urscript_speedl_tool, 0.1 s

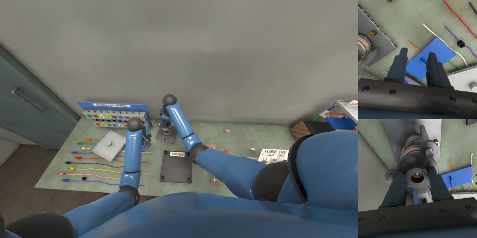R -92 687 476, -19 98 5, -25 0 -97, 41. L -215 714 344, 0 100 9, -89 4 -45, 36. Base. Camera 856, 0 81 59, 100 0 0

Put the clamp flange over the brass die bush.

speedl(in_tool([0.005, 0.003, 0.018, 0.00, 0.00, 0.00]), a=5) # right
rq_move(176) # right
speedl(in_tool([0.000, 0.000, 0.000, 0.00, 0.00, 0.00]), a=5) # left
rq_move(157) # left
set_base([0.000, 0.000, 0.00])
